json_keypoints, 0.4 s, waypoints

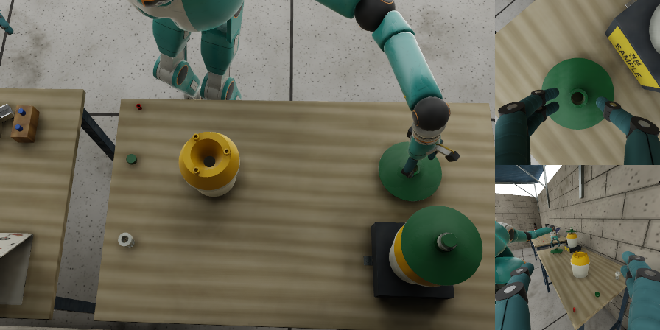R 345 -157 386, 20 98 -7, 98 -19 2, 126, tips 0 -75 146, 12 74 147, -12 74 147. L 247 792 104, 6 19 -98, 95 -32 0, 55, tips 0 37 145, 12 -35 146, -12 -35 146. Base. Camera 769 611 1318, -27 -17 -95, -41 91 -4
{"right": {"points": [321.9, -274.4, 394.7, 273.7, -142.9, 384.0, 417.0, -171.2, 387.5], "thumb": [0.0, -74.9, 145.6], "index": [11.5, 73.6, 146.7], "middle": [-11.5, 73.6, 146.7]}, "left": {"points": [239.5, 768.9, 221.2, 282.4, 780.1, 103.6, 211.4, 803.8, 103.8], "thumb": [0.0, 36.8, 145.2], "index": [11.5, -35.1, 146.4], "middle": [-11.5, -35.1, 146.1]}, "base": [0.0, 0.0, 0.000]}

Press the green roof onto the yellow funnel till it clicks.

{"left": {"points": [241.9, 762.8, 182.0, 285.1, 773.9, 64.4, 213.8, 797.7, 64.5], "thumb": [0.0, 36.6, 145.2], "index": [11.5, -35.4, 146.4], "middle": [-11.5, -35.5, 146.1]}}
